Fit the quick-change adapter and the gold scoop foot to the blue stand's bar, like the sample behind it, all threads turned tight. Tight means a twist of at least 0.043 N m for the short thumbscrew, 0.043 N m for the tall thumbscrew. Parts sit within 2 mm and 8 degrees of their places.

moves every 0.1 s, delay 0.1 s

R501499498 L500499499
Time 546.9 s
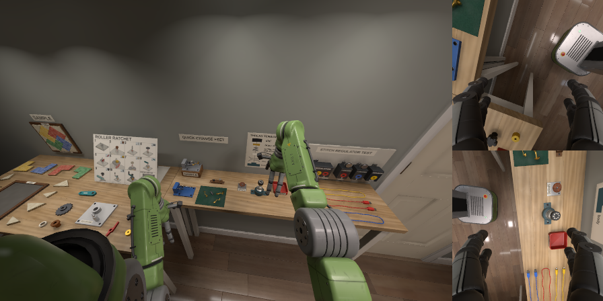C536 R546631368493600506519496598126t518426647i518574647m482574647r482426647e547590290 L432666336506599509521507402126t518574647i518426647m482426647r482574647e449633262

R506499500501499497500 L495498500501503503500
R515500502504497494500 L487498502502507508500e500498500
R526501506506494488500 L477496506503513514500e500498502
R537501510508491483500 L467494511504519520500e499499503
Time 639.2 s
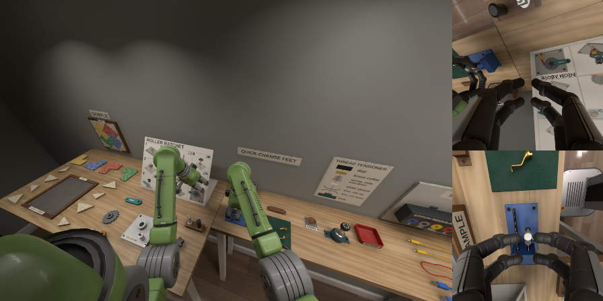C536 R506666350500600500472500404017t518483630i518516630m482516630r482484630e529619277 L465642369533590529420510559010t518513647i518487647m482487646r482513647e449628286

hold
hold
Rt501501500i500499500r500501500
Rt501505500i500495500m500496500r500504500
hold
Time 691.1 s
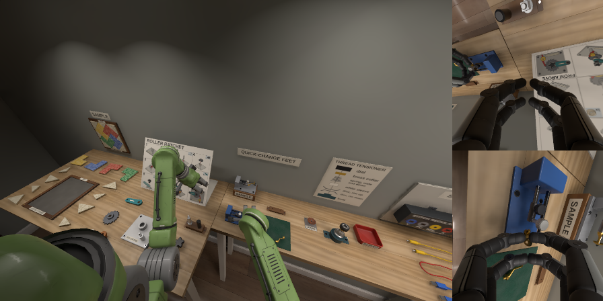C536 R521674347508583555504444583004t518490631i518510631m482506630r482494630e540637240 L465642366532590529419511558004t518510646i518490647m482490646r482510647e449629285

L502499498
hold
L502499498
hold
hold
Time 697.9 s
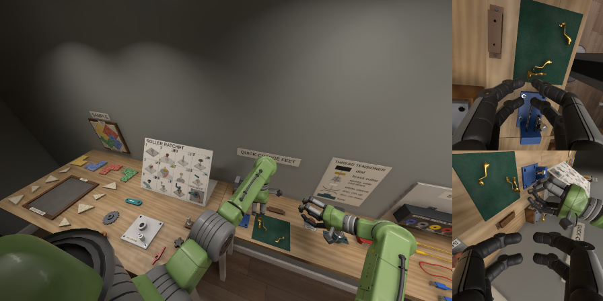C536 R573647341442548566451415520015t518484631i518516631m482516630r482484630e561633242 L531667352499599487481487403008t518513646i518488646m482487646r482512646e485611299

L498517497501497499500t500497499i500505498m500505499r500495498
L498515497t500497499i500505498m500505499r500495498
L498512498t500501501i500497501m500498501r500503501
L499510499i500495502r500505502
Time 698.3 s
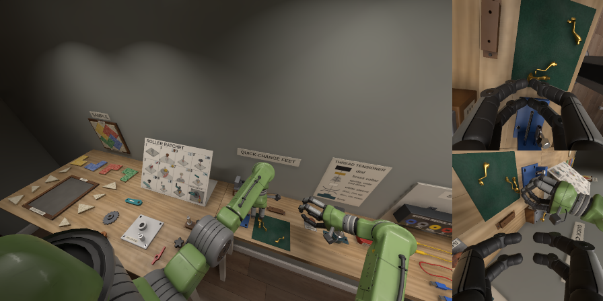C536 R573647341442548566451415520015t518484631i518516631m482516630r482484630e561633242 L531674351500599488484488402000t518509645i518494644m482493645r482507644e484615297

L499509499
hold
L499502499
hold
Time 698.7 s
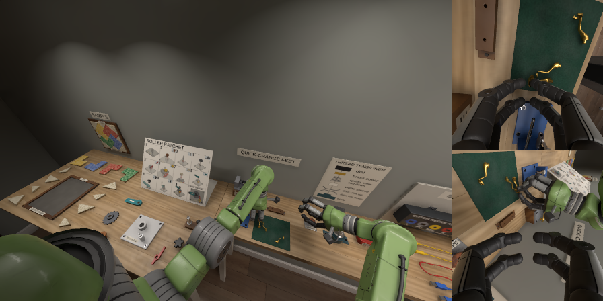C536 R573647341442548566451415520015t518484631i518516631m482516630r482484630e561633242 L531677351500599488484488402007t518511647i518489646m482489646r482511646e483617297

hold
hold
L499499499
L498499499
hold
L498499499
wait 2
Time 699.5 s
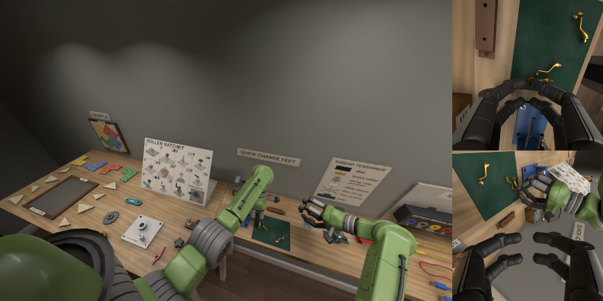C536 R573647341442548566451415520015t518484631i518516631m482516630r482484630e561633242 L530677351500599488484488402007t518511647i518489646m482488646r482512646e483617297

Lt500495500i500504500m500504500r500496500
hold
Lt500495500i500504500m500504500r500495500
Lt500496500i500505500m500504500r500495500
L498496500t500499500i500501500m500501500r500499500
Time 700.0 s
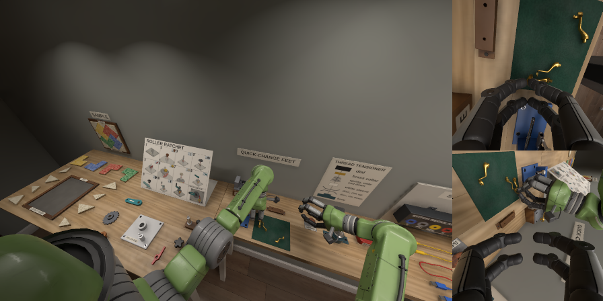C536 R573647341442548566451415520015t518484631i518516631m482516630r482484630e561633242 L530677351500599488484488402000t518507647i518491647m482492646r482508646e483617297

L497489500t500496498i500506497m500505498r500495498
L496483500500500498500t500494496i500509495m500507496r500493496
L497479500500500496500t500494497i500508496
L498479501500502490500t500494498i500508497m500508497r500492497
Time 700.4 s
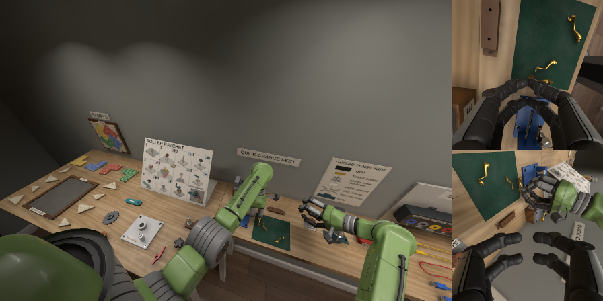C536 R573647341442548566451415520015t518484631i518516631m482516630r482484630e561633242 L529672352502599488483489402000t518506646i518493646m482494646r482506646e483615297

L499482501500504481500t500494498
Re501499501 L498487503500505474500r500493497e474517494
L499490504500506469500i500509497
R495500498 L500491504500506466500
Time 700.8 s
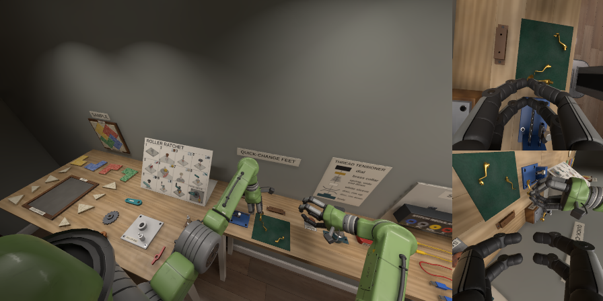C536 R573646341442548566451415520015t518484631i518516631m482516630r482484630e561632242 L530665353529595488476495403000t518506647i518493646m482494646r482506646e475617295

R490499497 L501493504500506466500
R483500494 L502495504500506466500
R476501491 L503495504500506466500
R468503489 L504494504500506467500
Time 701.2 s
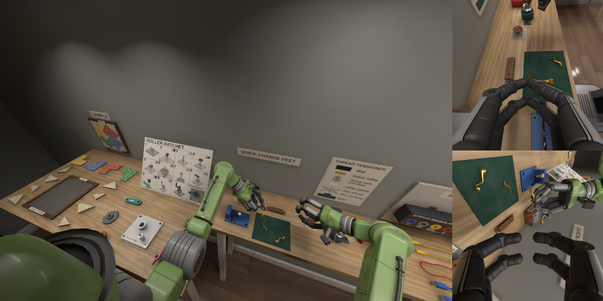C536 R569646340443549566451415520015t518484631i518516631m482516630r482484630e559632240 L533662355569571483468509406000t518506647i518493647m482494646r482506646e465625292

R462503489 L504495503500505471500
R461505494 L503496503501504476500
R466509502 L502497502501503483500
R474511509 L502497500500502489500
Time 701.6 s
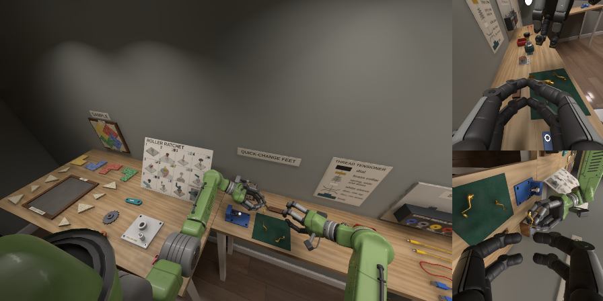C536 R554648337443549566451415520015t518484631i518516631m482516630r482484630e551635232 L535659356589540478467522408000t518506647i518493647m482494646r482506646e461630295

R481512513
R486511514 L501500499
R489509512
R492505507
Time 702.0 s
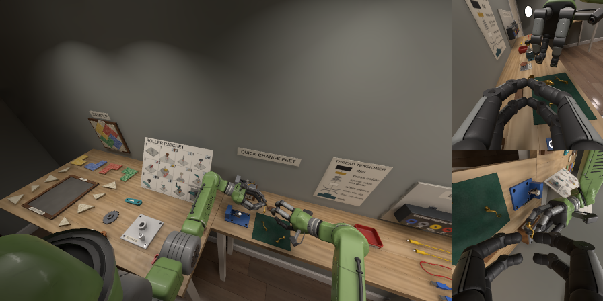C536 R546653343442548566451415520015t518484631i518516631m482516630r482484630e549637232 L535658356591534477468524408000t518506647i518493647m482494646r482506646e461631296

hold
hold
hold
hold
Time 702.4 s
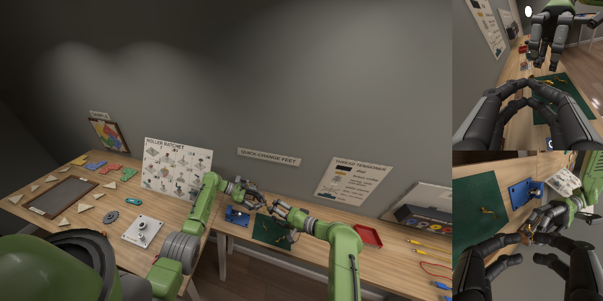C536 R545654344442548566451415520015t518484631i518516631m482516630r482484630e550637233 L536658356591534477468524408000t518506647i518493647m482494646r482506646e461631296

hold
hold
R500500499 L500500499
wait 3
R498501501501502503500
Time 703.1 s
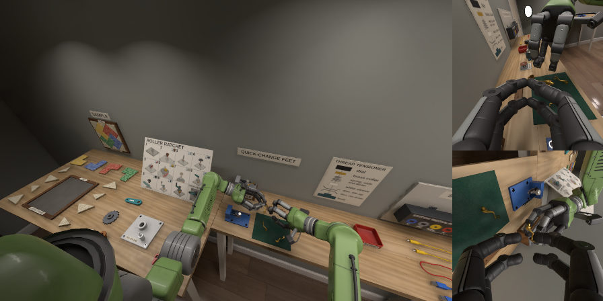C536 R545654344442548566451415520015t518484631i518516631m482516630r482484630e550637233 L536659356591534477468524408000t518506647i518493647m482494646r482506646e461631296

R496504503502504506500
R494506505503506508500
R493506506503507509500
R492507506503506508500
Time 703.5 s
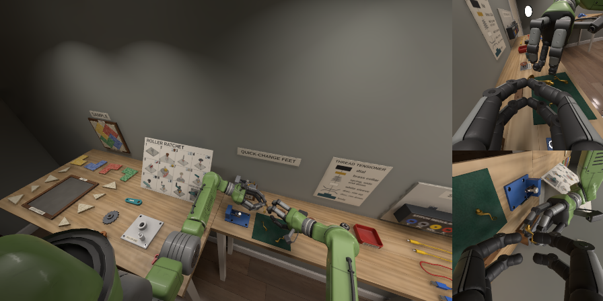C536 R544656346442543570458411520015t518484631i518516631m482516630r482484630e549639232 L536659356591534477468524408000t518506647i518493647m482494646r482506646e461631296

R493506506502504505500
R493504506502502503500
R494502506
hold
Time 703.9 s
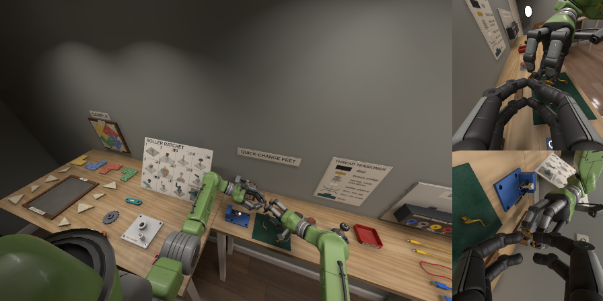C536 R541658349444536574467408520015t518484631i518516631m482516630r482484630e548641230 L536659356591534477468524408000t518506647i518493647m482494646r482506646e461631296

R499500501
L500499498
hold
Rt500503500i500497500m500497500r500502500
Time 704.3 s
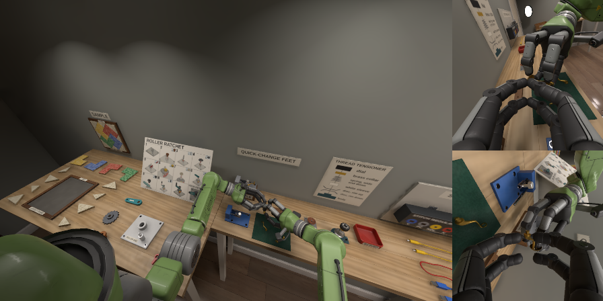C536 R540658350444535575467407519015t518484631i518516631m482516630r482484630e548641231 L536659356591534477468524408000t518506647i518493647m482494646r482506646e461631296

R499499498t500505500i500495500m500495500r500505500
Ri500495500
Rt500504500i500495500m500495500r500505500
Rt500504500i500495500m500495500r500505500
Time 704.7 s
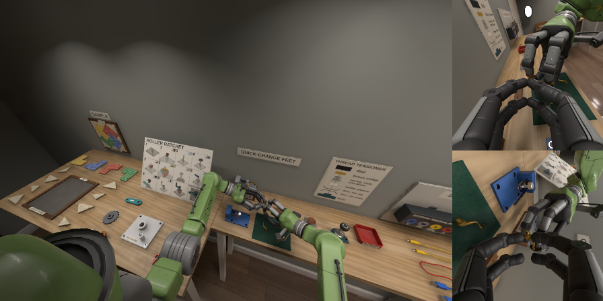C536 R540658350444535575467407519008t518488631i518512631m482512630r482488630e548641231 L536658356591534477468524408000t518506647i518493647m482494646r482506646e461631296

Rt500499499i500500499m500495500r500505500 Li500509496
Rt500498499i500500499m500495500r500505500
Rt500501499i500497498m500499500r500501500
Rt500504499i500493498m500497498r500503498
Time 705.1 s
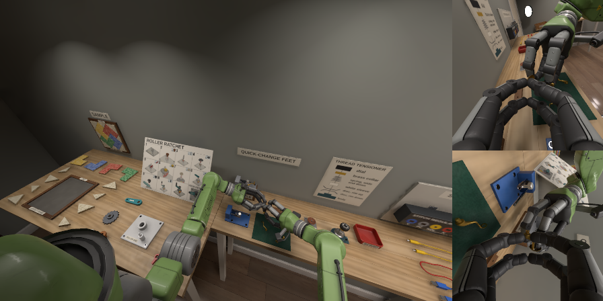C536 R540658350444535575467407519007t518488631i518512631m482507631r482493631e548641231 L536659356591534477468524408000t518506647i518493647m482494646r482506646e461631296

Rt500505498i500492497m500496497r500504497
Ri500492496m500496497
Ri500494497m500498499r500502499
Rt500502499i500495497r500501499
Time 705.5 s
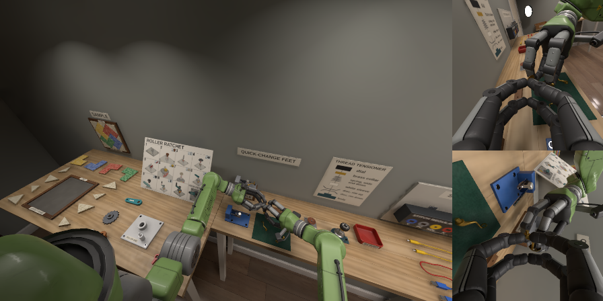C536 R540658350444535575467407519004t518490631i518511632m482506630r482493630e548641231 L536659356591534477468524408000t518506647i518493647m482494646r482506646e461631296

hold
hold
Lt500497499i500505498m500504499r500496499
Lt500499500i500501500m500501500r500499500
